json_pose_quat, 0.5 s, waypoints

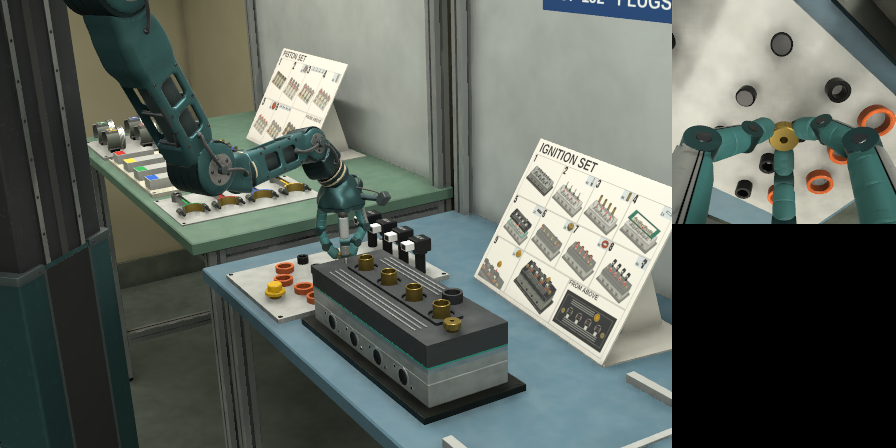R 228 453 60, 0 1 -100, -55 -84 0, 19, tips 0 -18 152, 15 9 152, -16 9 152. Base. Camera 910 -1139 715, -38 87 -33, 92 38 -6
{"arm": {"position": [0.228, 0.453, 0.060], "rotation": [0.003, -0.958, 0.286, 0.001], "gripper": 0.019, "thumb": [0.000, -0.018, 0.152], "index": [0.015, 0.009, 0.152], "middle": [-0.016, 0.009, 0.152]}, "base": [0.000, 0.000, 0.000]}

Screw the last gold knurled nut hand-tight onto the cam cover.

{"arm": {"position": [0.274, 0.345, 0.141], "rotation": [-0.002, -0.924, 0.383, -0.002], "gripper": 0.004, "thumb": [0.000, -0.004, 0.144], "index": [-0.004, -0.002, 0.140], "middle": [0.004, -0.003, 0.141]}}
